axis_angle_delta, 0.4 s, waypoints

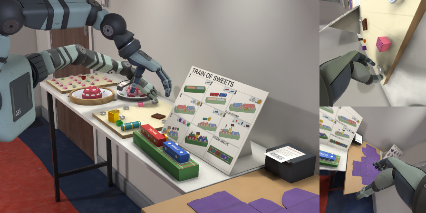R 550 -88 328, 0 0 -100, 100 0 0, 81, tips 13 -10 103, 18 89 104, 3 90 105, -11 90 102. L 443 715 36, 46 42 -78, -67 74 0, 20, tips 13 -17 105, 13 -63 105, 5 -36 62, -8 -34 55. Base. Camera 729 -1238 685, -12 94 -33, 99 13 1

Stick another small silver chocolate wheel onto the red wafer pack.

right position: 0.0 0.0 0.0
left position: -0.1 -0.1 -1.2; rotation: -0.57 -0.82 0.03 0.7; gripper: 0.0; thumb: 0.0 -0.7 0.0; index: 0.0 0.5 0.0; middle: 0.0 0.0 0.0; ring: 0.0 0.0 0.0
base: 0.0 0.0 0.0
